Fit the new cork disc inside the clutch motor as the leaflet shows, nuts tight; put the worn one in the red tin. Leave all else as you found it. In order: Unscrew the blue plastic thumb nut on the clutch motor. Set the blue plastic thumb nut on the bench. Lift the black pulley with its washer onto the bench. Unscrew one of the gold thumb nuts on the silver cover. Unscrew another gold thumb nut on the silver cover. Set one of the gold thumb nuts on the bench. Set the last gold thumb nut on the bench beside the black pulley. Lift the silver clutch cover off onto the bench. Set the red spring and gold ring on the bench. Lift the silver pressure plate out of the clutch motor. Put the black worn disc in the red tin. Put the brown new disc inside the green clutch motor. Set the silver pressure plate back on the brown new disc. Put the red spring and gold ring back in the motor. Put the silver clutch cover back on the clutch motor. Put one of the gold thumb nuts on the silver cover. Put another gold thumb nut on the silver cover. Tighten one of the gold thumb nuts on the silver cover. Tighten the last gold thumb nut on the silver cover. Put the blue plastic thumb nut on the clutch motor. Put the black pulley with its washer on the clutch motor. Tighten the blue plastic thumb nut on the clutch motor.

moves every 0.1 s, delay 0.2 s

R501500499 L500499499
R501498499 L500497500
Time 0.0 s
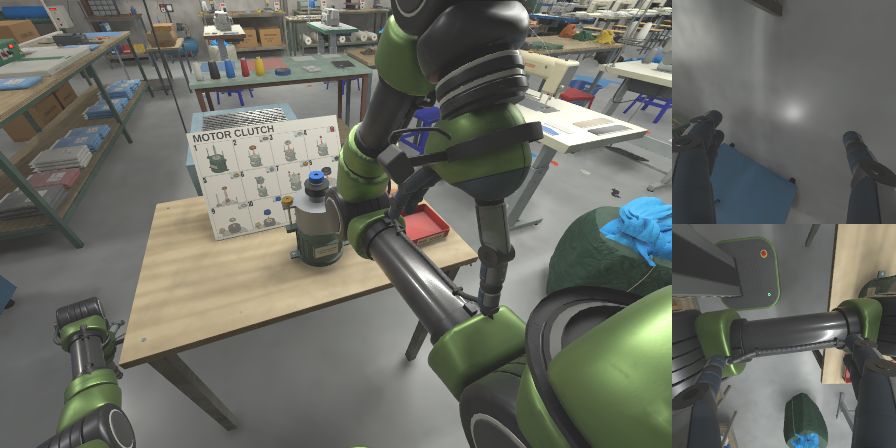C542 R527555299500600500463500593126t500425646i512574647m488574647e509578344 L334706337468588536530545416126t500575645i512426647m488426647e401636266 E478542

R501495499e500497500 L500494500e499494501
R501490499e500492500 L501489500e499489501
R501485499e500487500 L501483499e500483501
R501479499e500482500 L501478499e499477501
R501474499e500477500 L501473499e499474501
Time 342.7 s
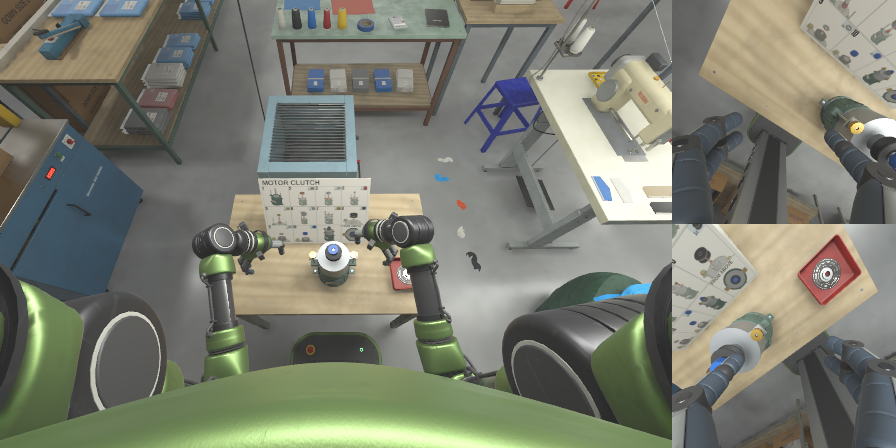C563 R529694324499600500583501444089t500446646i512553647m488552647e554652229 L443698319500600500587500550089t500554645i512447646m488447646e446652226 E500563

R532500492500496499500
R521500495
R512500496499498499500
R506500498
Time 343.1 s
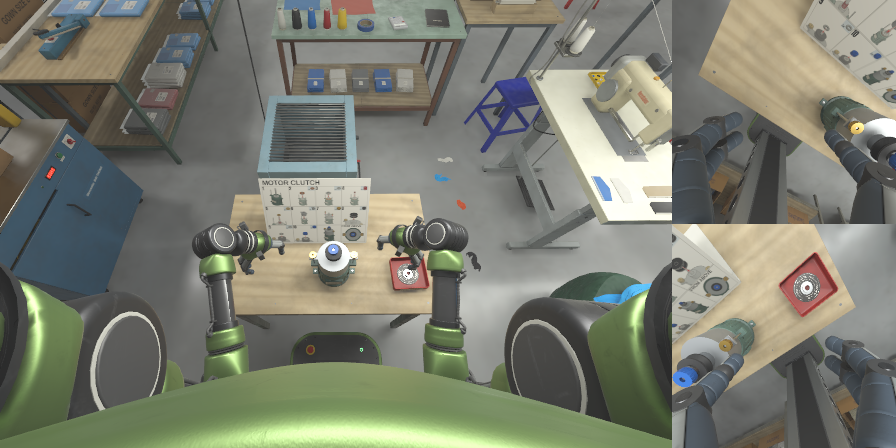C563 R545694320499600501586501449089t500446646i512553647m488553647e550652226 L443698319500600500587500550089t500554645i512447646m488447646e446652226 E500563

hold
R501499499
hold
hold
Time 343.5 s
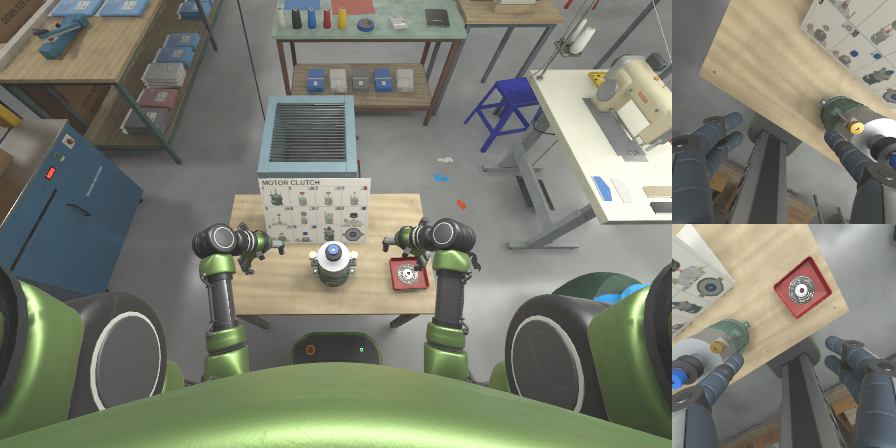C563 R549694319500600500587500451089t500446646i512553647m488553647e550652226 L443698319500600500587500550089t500554645i512447646m488447646e446652226 E500563

hold
R500500499
hold
hold
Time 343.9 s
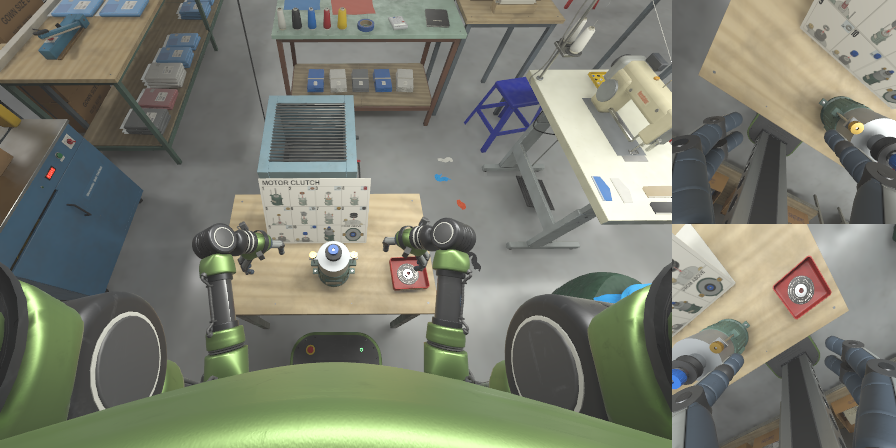C563 R549694319500600500587500451089t500446646i512553647m488553647e550652226 L443698319500600500587500550089t500554645i512447646m488447646e446652226 E500563

hold
hold
hold
hold
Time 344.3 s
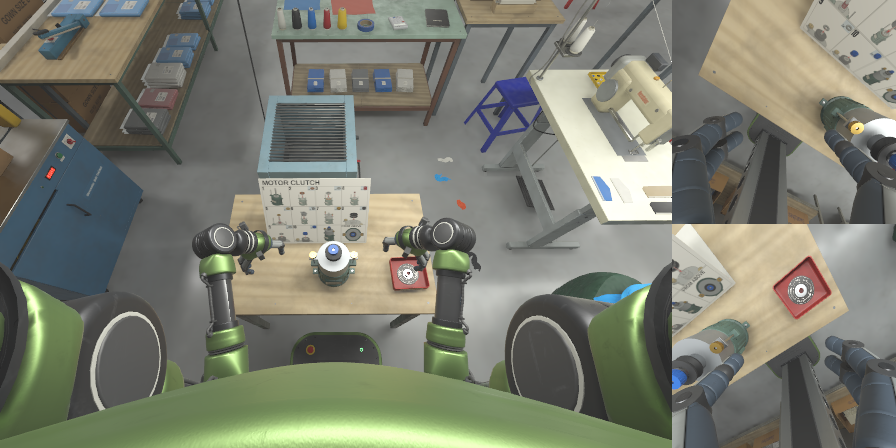C563 R549694319500600500587500451089t500446646i512553647m488553647e550652226 L443698319500600500587500550089t500554645i512447646m488447646e446652226 E500563

done
